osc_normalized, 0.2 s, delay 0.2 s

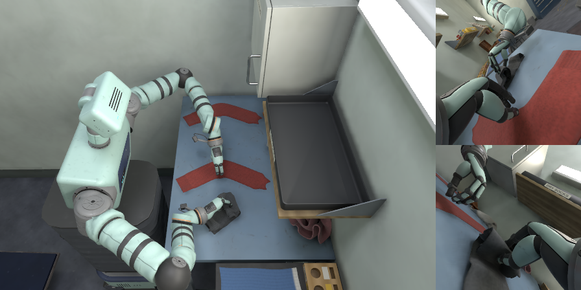R 498 -82 44, 58 32 -75, 65 36 67, 6, tips 12 25 105, 18 42 105, 2 44 109. L 462 81 40, 4 -13 -99, -28 95 -14, 9, tips 13 -29 104, 18 -50 105, 3 -50 105. Base. Camera 485 -621 1072, -2 63 -77, 100 0 -2

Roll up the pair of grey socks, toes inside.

[-0.009, -0.005, -0.005, -0.052, 0.088, 0.000, -0.04, -0.019, -0.316, 0.062, 0.008, 0.289, 0.040, -0.003, 0.224, 0.018, 0.012, 0.008, 0.004, 0.000, 0.002, 0.024, 0.78, 0.000, 0.000, 0.000, 0.000, 0.000, 0.000, 0.000, 0.000, 0.000, 0.000, 0.000, 0.000]
